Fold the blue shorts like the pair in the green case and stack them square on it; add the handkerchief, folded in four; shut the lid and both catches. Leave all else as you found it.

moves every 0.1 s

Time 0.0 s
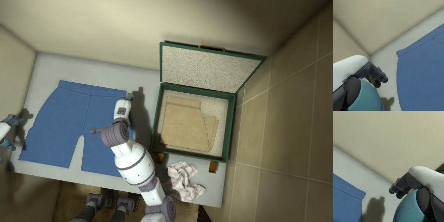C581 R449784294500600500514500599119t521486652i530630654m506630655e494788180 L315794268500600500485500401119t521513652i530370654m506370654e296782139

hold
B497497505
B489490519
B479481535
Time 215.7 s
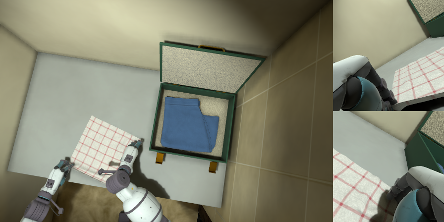C581 R452828243500600501539499592089t522504656i529609657m506619655e518791131 L371824227517588544481547414000t518446652i531439655m505438654e305767080

R504504500501499499500t500492497i500511498m500503499
Rt499485496
Rt499483496
Rt499489497
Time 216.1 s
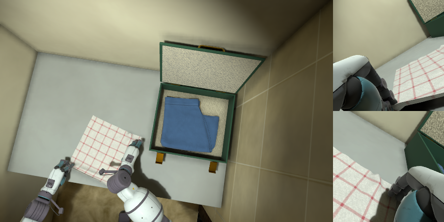C581 R453829243501600502539498592109t521492652i530621655m506622654e519790131 L371824227517588544481546414000t518446652i531439655m505438654e305767080

Rt500493499i500501500m499501501
R499502500500500500500
Rt500501501
Rt500504501
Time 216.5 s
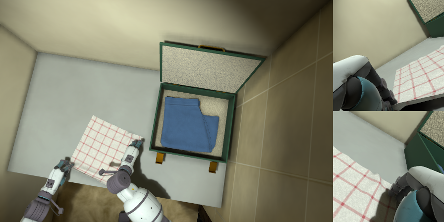C581 R453829243501600502539497592114t521488652i530622655m505622655e519791131 L371824227517588544481547414000t518446652i531439655m505438654e305767080

R500502500t500505501m500501500 Lm502510495
R500500500t501506501 Lt506481492i498512495m502504497
R500498500 L500500500t504506500i499494500m500488501
R499495500t500504501 L499499499499501500500t504521501i499476501m500477501
R498493499 Lt504530502i501469501m499473502
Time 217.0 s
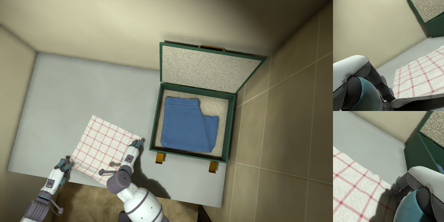C581 R453828243501600502539498592108t522494653i530622655m505623655e519791131 L371824227517589543480546414004t520452652i531430655m505425655e305767080

R498491498t500500501 L499499498t502526501i499478499m501484500
R499492498500501500500t500499500 L499500497499500500500t500512500
R499492499 L499499498499501500500i499499499
R499492499 L499499499499501500500
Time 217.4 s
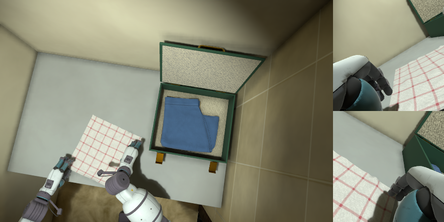C581 R453824243501600502540498592108t521494654i530622655m505623655e518791131 L371823226517589542479545413046t522476653i530409654m506409655e303765081

R499493499 L499500499t500499500
R499495499499501501500 L499500499499500500500
R499497499 L500500499
R500499500500500500500
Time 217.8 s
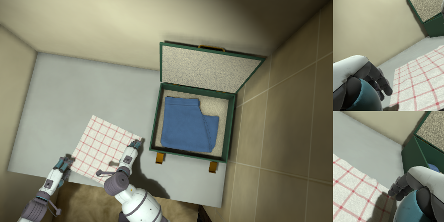C581 R452822242500600501540499591108t521494653i530622655m505623655e517791132 L370823225517589541479544413045t522475653i530409654m506409655e302764081

hold
hold
R498499498t500501500i500499500m500499500 L503496503499501501500t500501500i500499500m500499500
R497497496t500504500i500495500m500496500 L506492507498501502500t500503500i500498500m500497500
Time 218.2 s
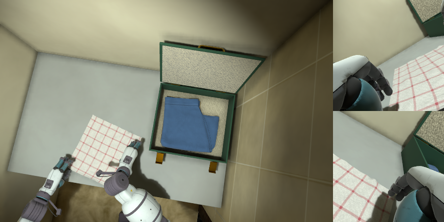C581 R452822242501600502540498592108t521494653i530622655m505623655e517791132 L371822226517590541478544413045t522475653i530409654m506409655e301764082

R495497493t500507500i500492500m500492500 L510488513496501504500
R493497491499501500500t500509500i500491500m500490500 L513488516495502505500
R492498490t500510500i500490500m500490500 L515488520496502505500
R492498491t500511500i500490500m500490500e498501498 L515492521495502504500
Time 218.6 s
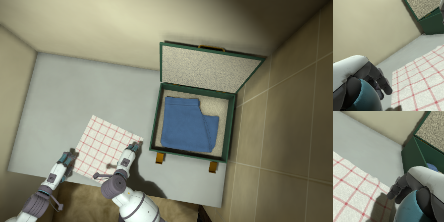C581 R449820239500600501541499591086t522504654i530610655m506612655e516791130 L376818232512593535474537411050t521477653i530407654m506407655e299762094

R493500491t500510500i500490500m500490500e499501498 L514497521493502504500
R494500493t500510500i500490500m500489500e498501498 L512498520492503504500
R494501493t500509500i500490500m500489500 L511501519491504503500
R494500493t500509500i500495500m500495500 L510501520490504503500
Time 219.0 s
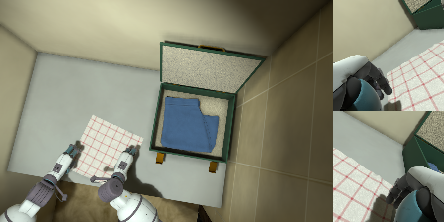C581 R447820235501600501541499591060t522517654i530597655m506598655e515792129 L381817240508597524468525409050t521477653i530407654m506406655e300761111

R494501493t500502500i500496500m500496500 L510502522490504504500
R494502494t500502500 L512503523490504504500
R495501494 L513505523490504503500
R495501494t500508499i500494499m500497499 L512506523491504503500
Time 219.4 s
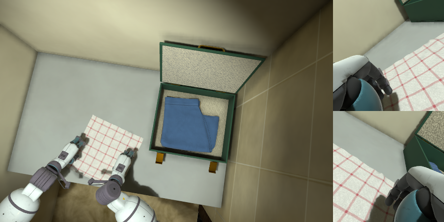C581 R444820232501600501541499591052t522521654i530593655m506594655e514793128 L385819249503600509462510408050t521477653i530407654m506406655e304759129

R495502495t500501500i500499500m500499500 L509505520493503503500
R496502496i500501500 L507504514494502502500
Rt500498500 L504502507
hold
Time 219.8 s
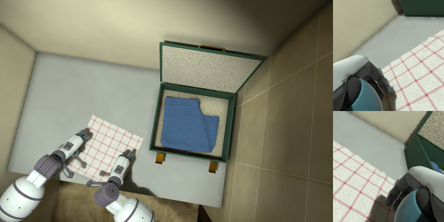C581 R443821231501600501541499591050t521523653i530592654m506593655e513793127 L388821255500600500459500409050t521477653i530407654m506406655e309759139

Ri500501500
hold
hold
R500502500 L500502500
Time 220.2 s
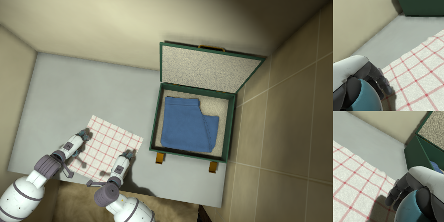C581 R443821231501600501541499591050t522523653i530593654m506593655e513793127 L388821255500600501459501409050t521477653i530407654m506406655e309759139

R500505500 L500505500
R500508500 L500508500
R500509500 L501509501
R500510500500501500500 L501509502501500500500
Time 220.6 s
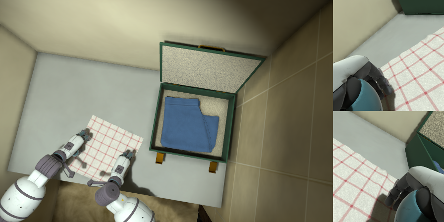C581 R443824231501600501541499591050t522523653i530593654m506593655e513793126 L388824255500600500459501409050t521477653i530407654m506406655e310760138

R501510500 L501510501
R501508500 L500509500
R500506500 L500506500
hold
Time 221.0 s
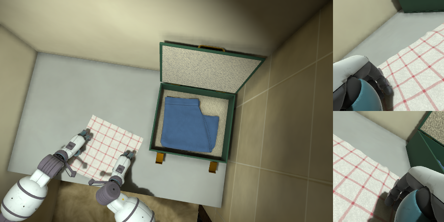C581 R443827231501600501542499591050t522523653i530593654m506593655e513794125 L388827255500600501459501409050t521477653i530407654m506406655e311761138

L500501500
hold
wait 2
R500502500 L500502500
R500504500 L500504500
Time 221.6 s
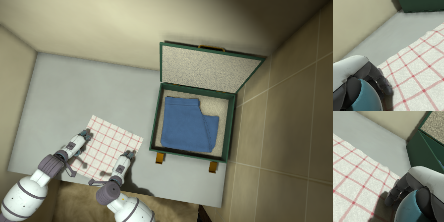C581 R443827231501600501542499591050t522523653i530593654m506593655e513794125 L388827255500600501459501409050t521477653i530407654m506406655e311762138

R500505500 L500506500500500499500
R500505500501499500500 L500505501
R500506500 L500506500
Lt500499500
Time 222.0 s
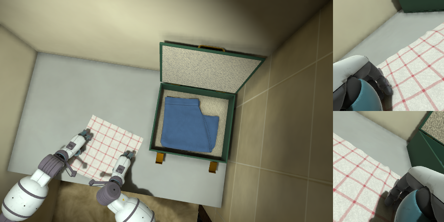C581 R443828231500600501541499591049t521523653i530593654m506593655e513794124 L389828256501600501459502409051t521478653i530407654m506406655e312762138

R501505500m500501500
R501504500 L500505501
R500503501t499499501 L500504501
Rt499498501 L500503500
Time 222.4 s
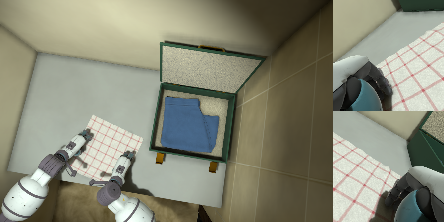C581 R443828230500600501541499591049t522524653i530593654m506593654e513794124 L389829255501600500459501409050t521478653i530407654m506407655e312762139

hold
R501502501t499497500 L500502501
Lt501499501
hold
Lt502499501
Lt502499500
